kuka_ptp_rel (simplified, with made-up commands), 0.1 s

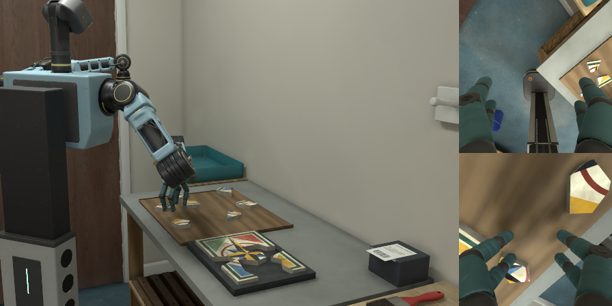R joints -26 43 -3 134 -144 96 38, 280 -286 55, 0 0 -100, -99 13 0, 57, tips 19 -37 131, 19 36 131, -19 36 131, -19 -36 131. L joints 99 20 -87 79 -83 98 -30, 511 54 326, 0 0 -100, 0 -100 0, 112, tips 19 66 131, 19 -66 131, -19 -66 131, -19 66 131. Torso joints 830. Base. Camera -1296 -1050 636, 92 32 -22, 34 -94 2

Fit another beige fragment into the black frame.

R: PTP_REL {A1 6.32, A2 -0.15, A3 -6.13, A4 -2.37, A5 0.53, A6 0.36, A7 -3.22}
R: GRIP(57.2)
L: PTP_REL {A1 -0.02, A2 0.06, A3 -0.01, A4 0.16, A5 -0.02, A6 -0.05, A7 0.10}
